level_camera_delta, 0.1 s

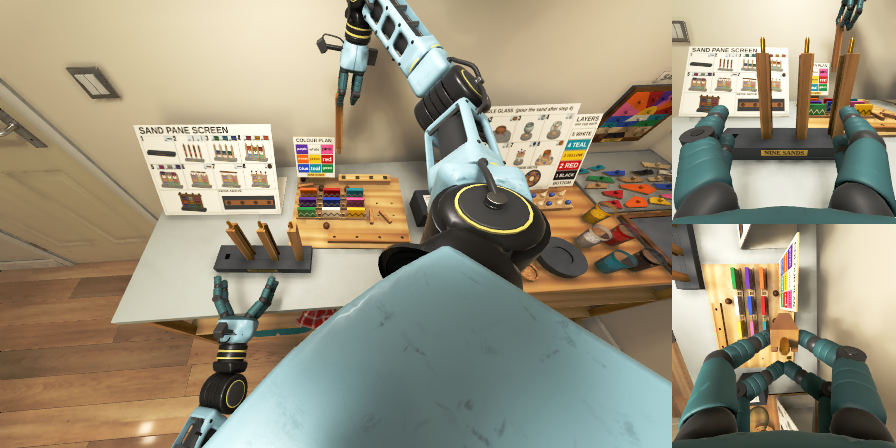R 29 317 638, -14 99 0, 1 0 100, 20, tips 19 -17 130, 19 18 131, -19 5 126, -19 -6 126. L -225 551 196, 1 -9 100, 100 0 -1, 112, tips 19 66 131, 19 -66 131, -19 -66 131, -19 66 131. Base. Head -49 55. Camera 660, 0 82 57, 100 0 0

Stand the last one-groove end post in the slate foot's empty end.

R446461448499500500485t500518493i500472487m500487492r500513492 L500500500r500500500 B500500500
